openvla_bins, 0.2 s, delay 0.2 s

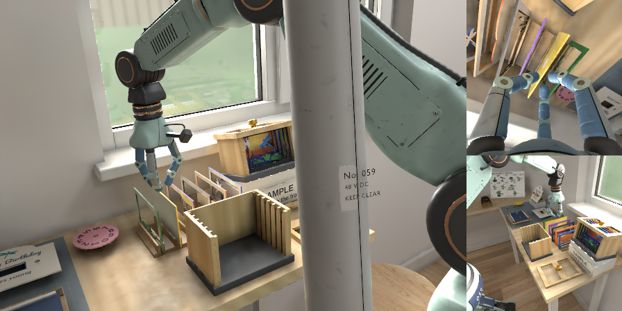R -163 59 835, 8 93 35, -85 25 -46, 18, tips 0 -18 146, 14 8 146, -14 8 146. Base. Camera 461, -6 -94 -33

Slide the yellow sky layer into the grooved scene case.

127 138 131 128 128 128 39 128 128 128 128 128 128 128 128 128 128 128 128
